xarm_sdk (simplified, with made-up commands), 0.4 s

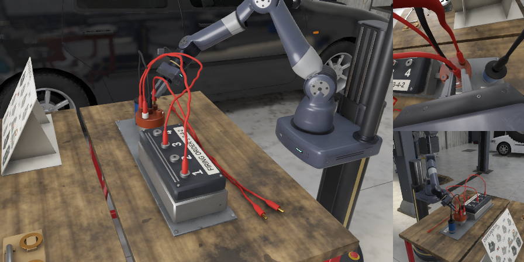R 593 -284 179, 68 19 -70, 26 -97 -1, 15. Base. Camera 1002 1025 779, -36 -80 -49, -92 39 3
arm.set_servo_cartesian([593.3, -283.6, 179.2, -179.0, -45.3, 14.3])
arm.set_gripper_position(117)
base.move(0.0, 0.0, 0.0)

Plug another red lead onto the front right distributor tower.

arm.set_servo_cartesian([593.5, -282.6, 154.9, -178.8, -44.4, 14.2])
arm.set_gripper_position(0)
